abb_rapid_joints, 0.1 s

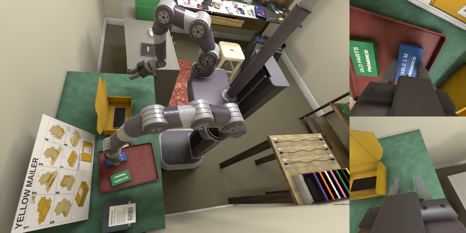R joints 21 37 38 114 -17 -60 -4, 466 -280 140, 77 -2 -64, -2 -100 1, 40. L joints 4 73 10 67 0 30 8, 544 225 19, 1 0 -100, 21 -98 0, 51. Torso joints 781. Base. Camera 439 466 946, -24 -46 -85, -97 12 21
T_ROB_R: MoveAbsJ [20.6,37.3,38.4,114.1,-17.1,-59.9,-4.2], vmax, fine, tool0;
T_ROB_R: g_MoveTo 40.3;
T_ROB_L: MoveAbsJ [4.3,72.6,9.6,66.8,0.1,30.4,7.9], vmax, fine, tool0;
T_ROB_L: g_MoveTo 50.9;
Set_torso [780.7];
Set_base [0.0,0.0,0.0];

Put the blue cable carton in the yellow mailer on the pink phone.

T_ROB_R: MoveAbsJ [20.6,37.4,38.4,114.1,-17.2,-60.0,-4.2], vmax, fine, tool0;
T_ROB_L: MoveAbsJ [4.0,70.5,10.0,68.7,0.0,30.3,8.1], vmax, fine, tool0;
T_ROB_L: g_MoveTo 48.6;
Set_base [-0.1,0.1,0.0];
